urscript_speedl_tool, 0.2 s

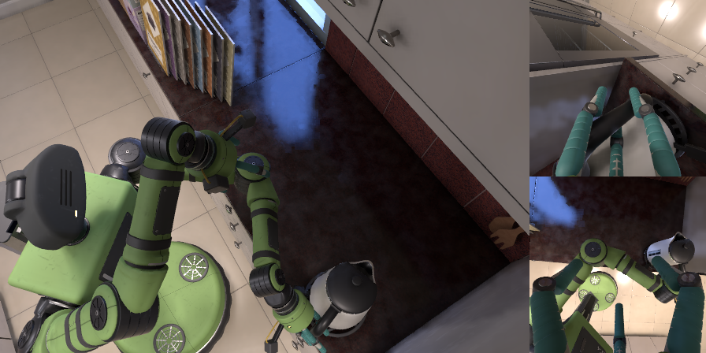R -43 712 356, 44 87 22, 86 -34 -38, 102. L 132 1030 53, 55 68 -49, -79 61 -4, 39. Camera 1156, 0 90 43, 100 0 0

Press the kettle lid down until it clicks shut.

speedl(in_tool([0.000, 0.000, 0.000, 0.00, 0.00, 0.00]), a=5) # right
rq_move(0) # right
speedl(in_tool([0.003, 0.004, -0.001, 0.01, 0.03, 0.00]), a=5) # left
rq_move(115) # left
